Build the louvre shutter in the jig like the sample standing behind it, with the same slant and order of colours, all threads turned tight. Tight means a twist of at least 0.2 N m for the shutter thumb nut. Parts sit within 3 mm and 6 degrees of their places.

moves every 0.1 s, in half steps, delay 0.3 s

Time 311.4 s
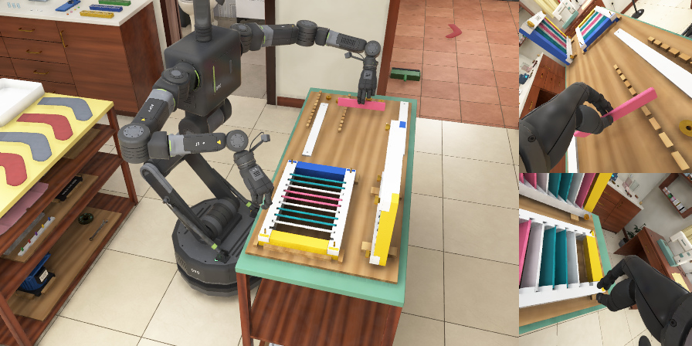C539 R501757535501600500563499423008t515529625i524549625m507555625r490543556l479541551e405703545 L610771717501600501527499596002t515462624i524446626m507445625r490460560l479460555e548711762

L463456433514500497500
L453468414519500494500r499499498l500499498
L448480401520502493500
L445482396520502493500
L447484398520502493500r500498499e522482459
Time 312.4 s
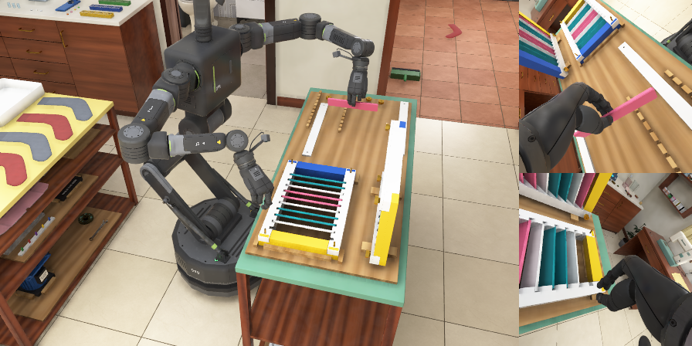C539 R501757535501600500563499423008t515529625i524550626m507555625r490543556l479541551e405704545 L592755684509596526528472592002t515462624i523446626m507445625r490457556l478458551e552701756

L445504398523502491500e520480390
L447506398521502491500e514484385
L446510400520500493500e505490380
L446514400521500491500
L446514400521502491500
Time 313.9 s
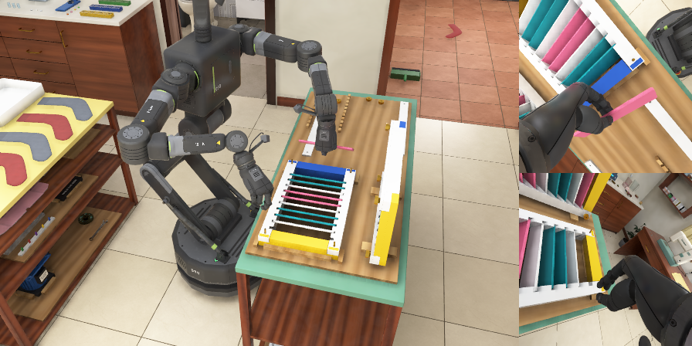C539 R500757534501600500563499423009t515529625i524550626m507555625r490543556l479541551e405704545 L559761619527570567520428567002t515462624i523446626m507445625r490457556l478458551e546699679

hold
hold
B500499500
B501494500
B503487500
L498498499502500501500 B505479501
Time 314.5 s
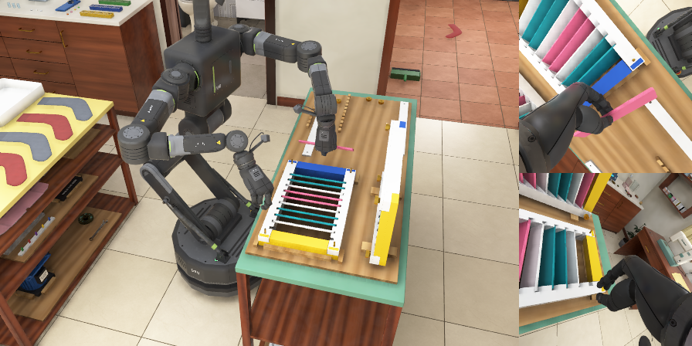C539 R500757534501600500563499423009t515529625i524551626m507555625r490543556l479541551e405704545 L559761619527570566520429567002t515462624i523446626m507445625r490457556l478458551e546699678

B506472501
B507466501
B509461501
B510455501
B511451501
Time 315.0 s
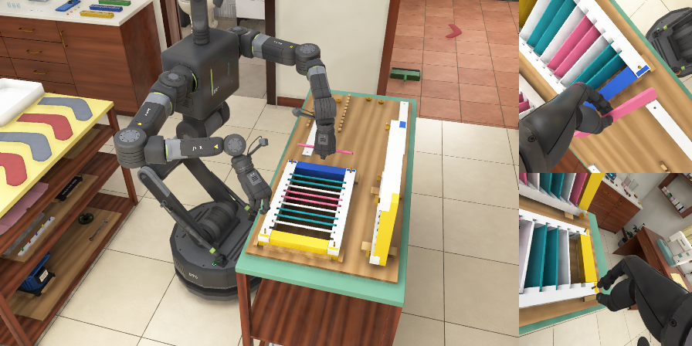C539 R499757527501600499564499423009t515529625i524551626m507555625r490543556l479541551e403704537 L557761611526570567520428567002t515462624i523446626m507445625r490457556l478458551e543699670

B511448501
B512444501
B513442501
B513440502
Li499509497m499508496 B513440502
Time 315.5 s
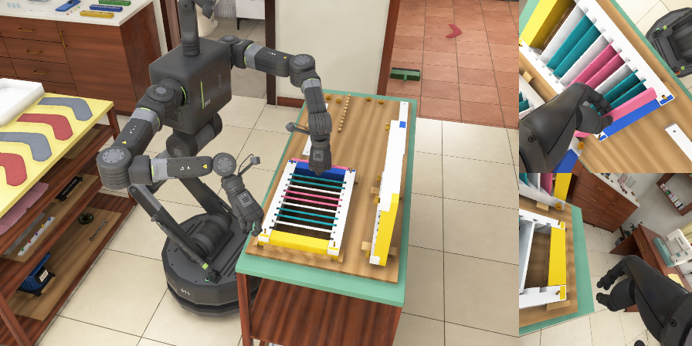C539 R492757503501600500564499423009t515529625i524551626m507555625r490543556l479541551e397704513 L550761587526570567520428567002t515462624i523446626m507445625r490457556l478458551e536699646

B513439501
B513441501
B513443501
B512446502
B511448501
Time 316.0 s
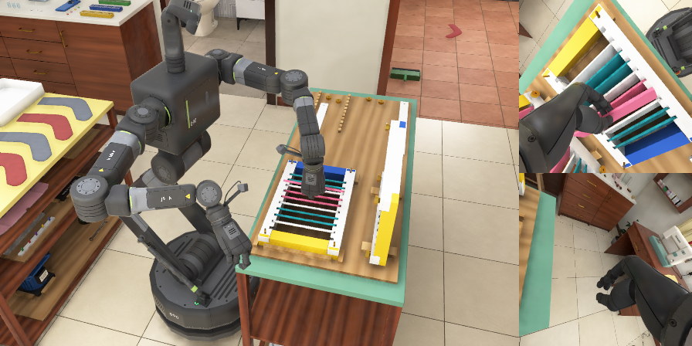C539 R484757471501600500564499423009t515529625i524551626m507555625r490543556l479541551e389704481 L541761556526570567519428567002t515462624i524446626m506445625r490457556l478458551e528699615

B510452501
B510458501
B509463501
B507469501
B505476501
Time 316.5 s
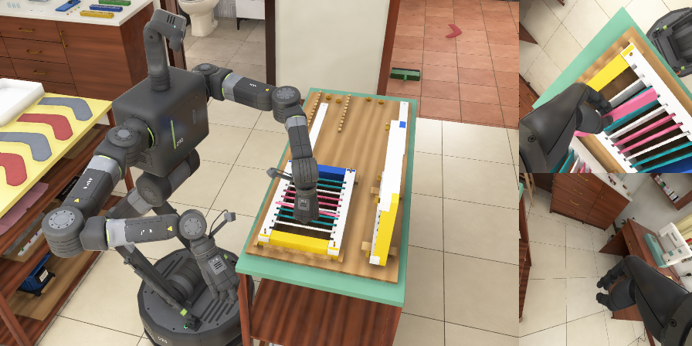C539 R477757443501600500565499424009t515529625i524551626m507555625r490543556l479541551e382704453 L534761528525569567519428567002t515462624i524446626m506445625r490457556l478458551e520699588

B504482500
B502489500
hold
hold
L498500506
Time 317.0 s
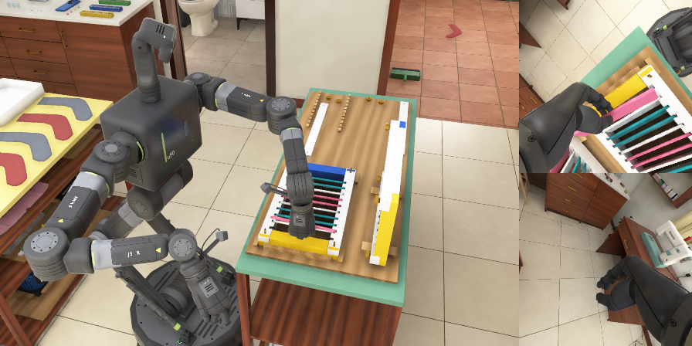C539 R473757428501600500565499424009t515529625i524551626m507555625r490543556l479541551e378704437 L530761514525569567519428567002t515462624i524446626m506445625r490457556l478458551e516699573

L495514502496498500500
L490530498492496499500t503484494
L489538500492496499500
L492538505492496499500
L496530511494498500500
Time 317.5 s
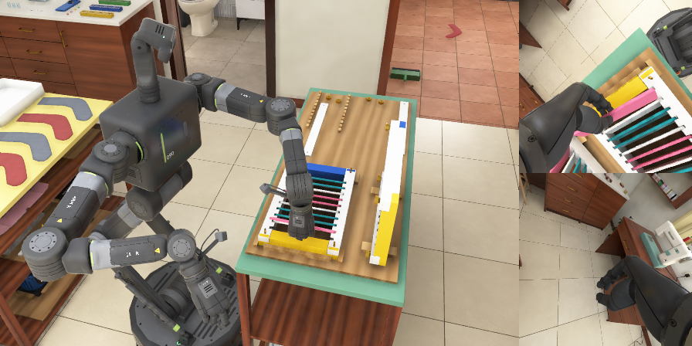C539 R473757428501600500565499424009t515529625i524551626m507555625r490543556l479541551e378704436 L530762513525570567518429568002t515462624i524446626m506445625r490457556l478458551e516700572

L499518515
L499508513
L496506509
L497504507501498503500
L499502508501496503500
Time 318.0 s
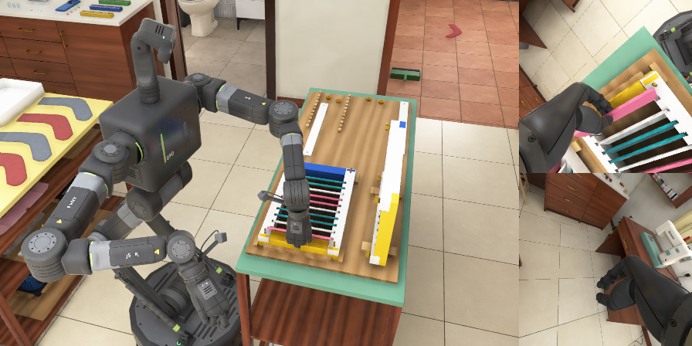C539 R473757427501600500565499424009t515529625i524551626m507555625r490543556l479541551e378704436 L528771514524574563516433572002t515462624i524446626m506445625r490457556l478458551e518704576

L501502509500496504500
L503504508500496504500
L505504508500496504500
L506502507500496504500
hold
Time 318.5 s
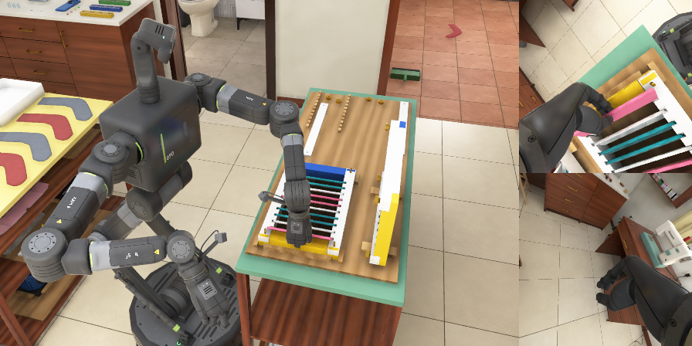C539 R473757427501600500565499424009t515529625i524551626m507555625r490543556l479541551e378704436 L528772515521574564516433572002t515462624i524446626m506445625r490457556l478458551e518705577

hold
hold
L499498502
hold
hold
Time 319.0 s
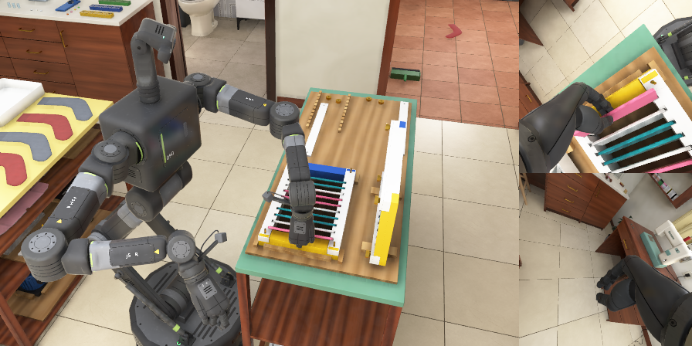C539 R473757427501600500565499424009t515529625i524551626m507555625r490543556l479541551e378704436 L529773516517574565517433572002t515462624i524446626m506445625r490457556l478458551e518706577

hold
Lt500505499i500501500m500501500l501500500
Lt501503499i500501500m500501500
Lt502503499i500499500m500501500
Lt501505499i500499500m500499500
Lt501507500
Lt499507501i500501500m500500499
Lt498503501i500501500m500501500
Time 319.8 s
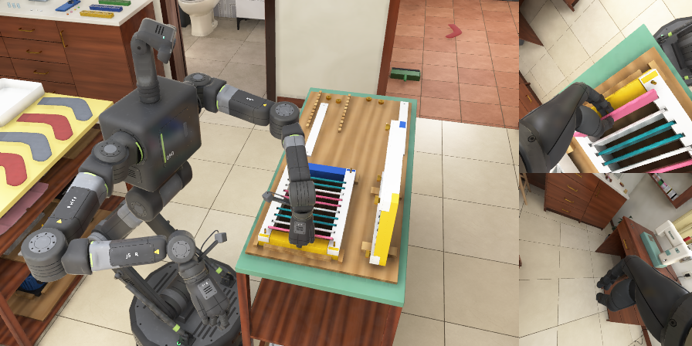C539 R473757427501600500565499424009t515529625i524551626m507555625r490543556l479541551e378704436 L529774516517574565517433572006t516466624i525446626m506445626r490457556l479458551e518706577

Lt498499501
hold
hold
hold
hold
L498482495t500498500i499490500m500491500r500503510l501502509
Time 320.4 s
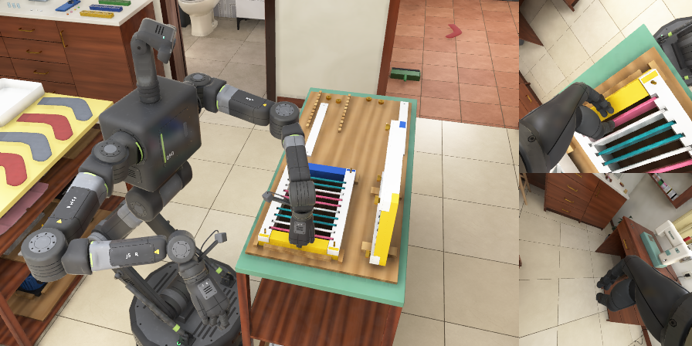C539 R473757427501600500565499424009t515529625i524551626m507555625r490543556l479541551e378704436 L529774516517574565517433572011t515472624i525446626m506445626r490457556l479458551e518706577

L497464490500498500500t500504500i500485499m500486500
L503450503498496499500t500510500i500481499m500483500
L517448528496492500500t500513500i500484500m500485500r500500502l500500502e519468535
L539460562489484502500i499490500m500490500r500500501e536474575
L555472587484476503500e542484604
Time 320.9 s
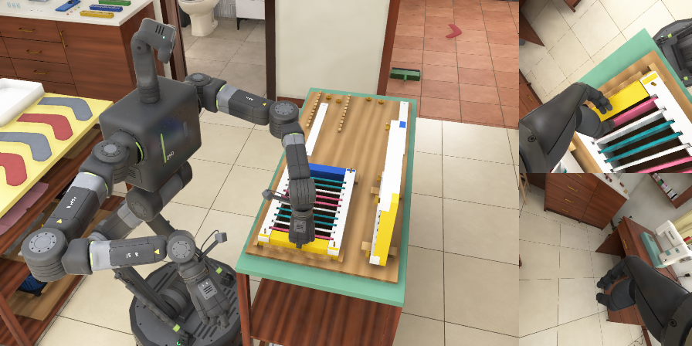C539 R473757427501600500565499424009t515529625i524551626m507555625r490543556l479541551e378704436 L529769515517574565516433572022t515472625i524436626m507435625r490460564l479460559e518705576

L564482603481472504500e539494622
L564484603481472504500e528496624
L564484601482472502500e517498618
L562484601483472500500e508500621
L562486603481472499500e500502618
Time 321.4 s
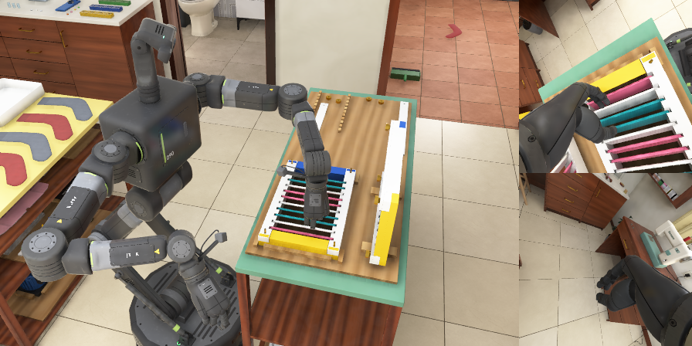C539 R473757428501600500565499424009t515529625i524551626m507555625r490543556l479541551e378703436 L540762532505581558504442581046t514484625i523423626m507423626r490460566l479460559e526700596

L562490603481472499500e492502610
L564490603482472497500
L564496603482474497500
L562500603482474495500
L564502603482472495500
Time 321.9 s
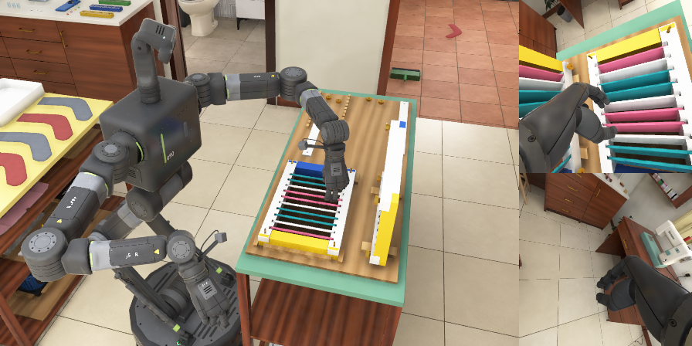C539 R473757427501600500565499424009t515529625i524551626m507555625r490543556l479541551e378704436 L555759556493590544483456588046t514484625i523423626m507423626r490460566l479460559e528700626

L564502603483472494500e468504580
L560504602483472494500e470504568
L560506602484472492500e467502564
L559508604484472492500
L562510603485472490500
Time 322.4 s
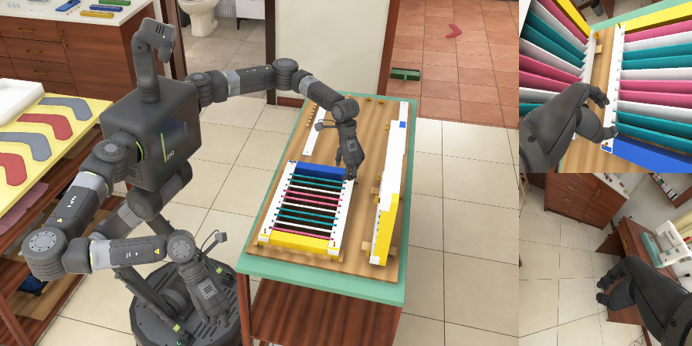C539 R473757428501600500565499424009t515529625i524551626m507555625r490543556l479541551e378703436 L571760581488595527461470587046t514484625i523423626m507423626r490460566l479460559e521702648

L561512600485474490500
L559514599485474488500
L558514601485472488500
L556514596487474489500
L552512588489476489500
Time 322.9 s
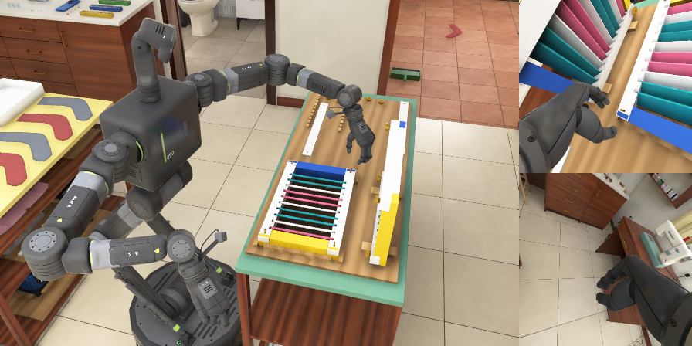C539 R473757428501600500565499424009t515529625i524551626m507555625r490543556l479541551e378704436 L586763606491599511440486578046t515484625i523423626m507423626r490460566l479460559e514704661

L539510566493480491500
L526506544495486492500e495500507
L513502522
hold
hold
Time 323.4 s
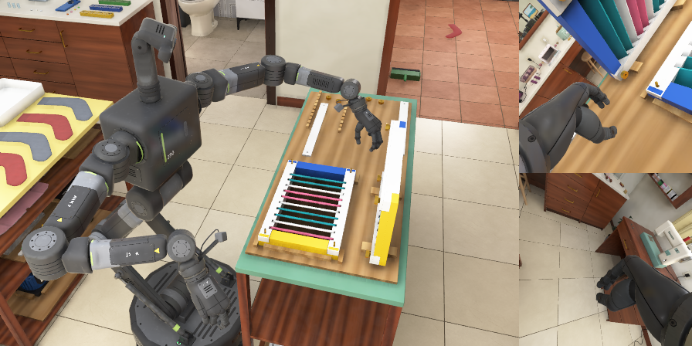C539 R473757428501600500565499424009t515529625i524551626m507555625r490543556l479541551e378704436 L599767626498600500424499565046t515484625i523423626m507423626r490460566l479460559e510707666

L498498499
hold
B500498504
B500496515
B500493531
B500489547
B500486559
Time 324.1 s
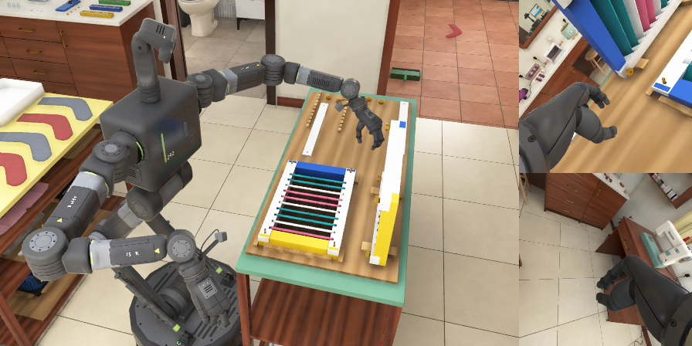C539 R473757428501600500565499424009t515529625i524551626m507555625r490543556l479541551e378704436 L600767629500600500423500564046t515484625i523423626m507423626r490460566l479460559e509707667

B500484566
B500484570
B500484570
B500485564
B500488554
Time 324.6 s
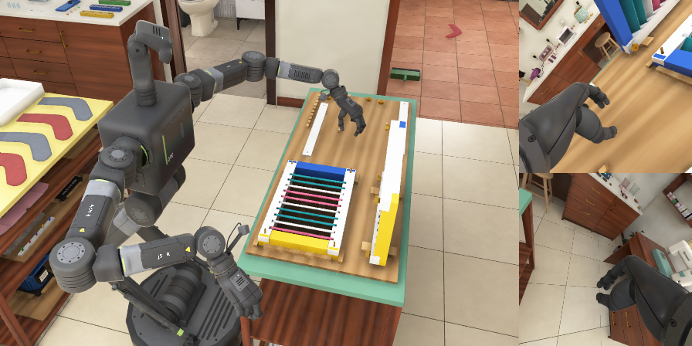C539 R495757435501600500577499437009t515529625i524551626m507555625r490543556l479541551e399704426 L584767655500600500413500549046t515484625i523423626m507423626r490460566l479460559e488707676

B500491541
B500494526
B500497511
hold
hold
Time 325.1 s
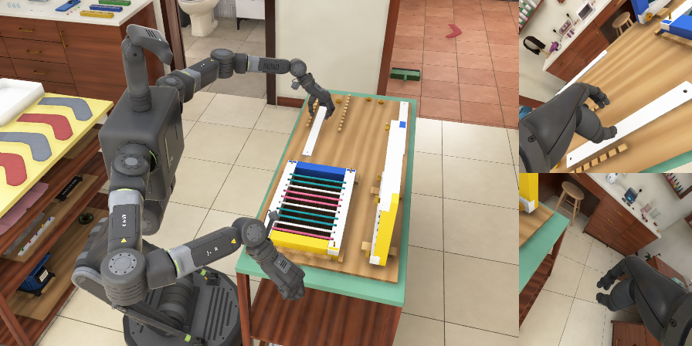C539 R519757448501600500589499455009t515529625i524551626m507555625r490543556l479541551e428704419 L558767682500600500404500529046t515484625i523423626m507423626r490460566l479460559e460707683

hold
hold
hold
hold
Lt500504501i499495501m499506497
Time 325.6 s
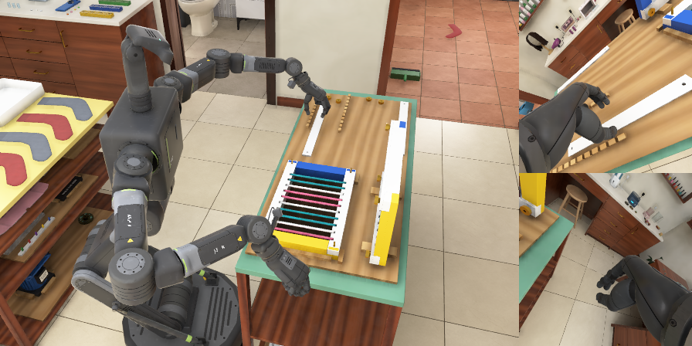C539 R521757450501600500590499457009t515529625i524551626m507555625r490543556l479541551e430704419 L555767685500600500404500527046t515484625i523423626m507423626r490460566l479460559e457707683

Lt500513501i497486501m498519486
Lt500522500i495480500m499530469
Lt501523498i495478498m500525460
Lt501516497i495485497m501514468
hold
Lt500503499m501502493
Li499500500m501500495
